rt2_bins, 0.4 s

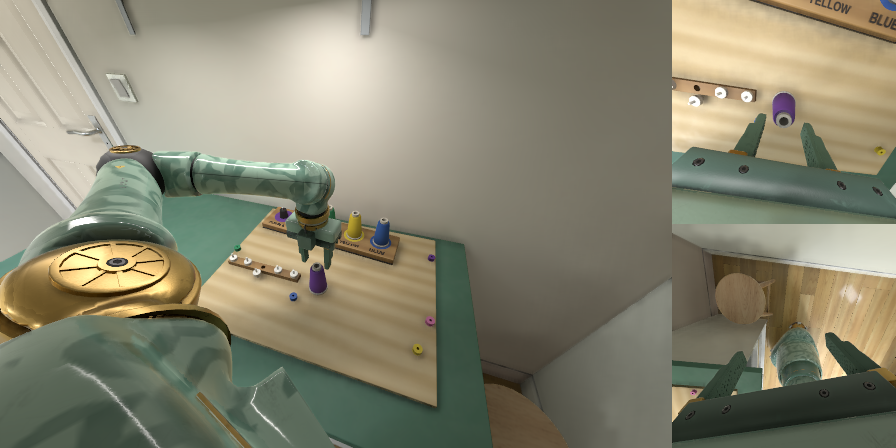R 388 -326 220, -1 0 -100, -65 -76 1, 110. L 361 382 121, 0 0 -100, 44 -90 0, 49. Base. Head 48 39. Camera 139 64 545, 52 58 -63, 74 -67 0

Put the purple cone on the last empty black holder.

0 128 128 128 128 128 128 0 128 128 117 128 128 128 155 128 128 128 128 128
